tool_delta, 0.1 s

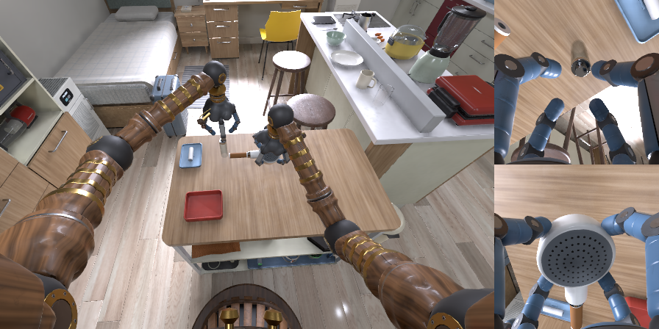R 98 714 602, -3 96 28, -66 19 -73, 87, tips 0 -54 178, 54 -1 178, 0 53 178, -53 -1 178. L -113 674 700, -1 100 5, -98 0 -19, 57, tips 0 39 179, 39 0 179, 0 -38 179, -39 0 179. Base. Head 2 53. Camera 861, 0 80 60, 100 0 0

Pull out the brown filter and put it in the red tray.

R500500499500500500485t500526490i462502485m501462484r538498484 L529491489500489527501t500501500i500500500m500499500r500500501 B500500500 E500499
